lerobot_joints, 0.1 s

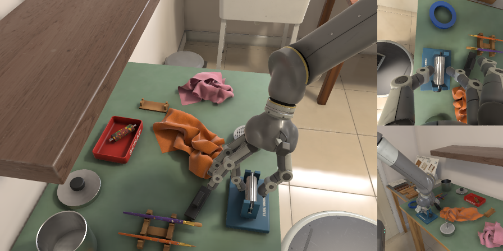R joints -13 9 -3 132 31 51 -62, 429 196 80, -2 48 -88, 92 36 18, 27, tips 0 -26 176, 30 94 176, 0 24 178, -30 95 176. Torso joints 623. Camera 357 585 677, 36 -58 -73, -86 -51 -2
{"j1.pos": -12.5, "j2.pos": 9.3, "j3.pos": -3.2, "j4.pos": 131.9, "j5.pos": 30.8, "j6.pos": 51.5, "j7.pos": -61.8, "grip.pos": 18, "thumb_x.pos": 0.0, "thumb_y.pos": -25.7, "thumb_z.pos": 175.9, "index_x.pos": 30.3, "index_y.pos": 94.3, "index_z.pos": 175.8, "middle_x.pos": 0.0, "middle_y.pos": 24.5, "middle_z.pos": 178.2, "ring_x.pos": -30.3, "ring_y.pos": 95.0, "ring_z.pos": 175.6, "t1.pos": 623.3}

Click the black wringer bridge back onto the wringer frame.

{"j1.pos": -13.2, "j2.pos": 6.7, "j3.pos": -3.5, "j4.pos": 130.3, "j5.pos": 26.3, "j6.pos": 54.8, "j7.pos": -57.6, "grip.pos": 27, "thumb_x.pos": 0.0, "thumb_y.pos": -33.5, "thumb_z.pos": 175.9, "index_x.pos": 30.3, "index_y.pos": 114.3, "index_z.pos": 164.9, "middle_x.pos": 0.0, "middle_y.pos": 31.1, "middle_z.pos": 178.2, "ring_x.pos": -30.3, "ring_y.pos": 114.8, "ring_z.pos": 164.7, "t1.pos": 623.4}
